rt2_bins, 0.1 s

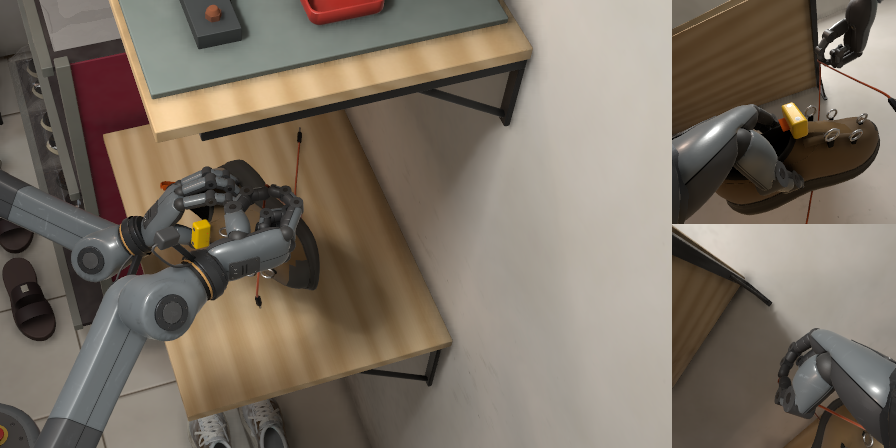R 624 -175 422, 49 87 -2, 87 -49 -2, 0, tips 18 37 107, 24 49 109, 6 45 63, -14 43 56. L 605 -41 198, 95 -31 -10, -17 -20 -97, 58, tips 18 -9 124, 27 -82 125, 6 -86 125, -16 -88 121. Camera 324 -1005 1558, 25 53 -81, 93 -36 5

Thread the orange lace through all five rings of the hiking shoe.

0 127 126 134 128 128 128 255 128 128 128 128 128 128 128 128 128 128 128 128 128 128 128 128 128 128 142 128 128 128 128 128 128 128 128 128 128 128 128
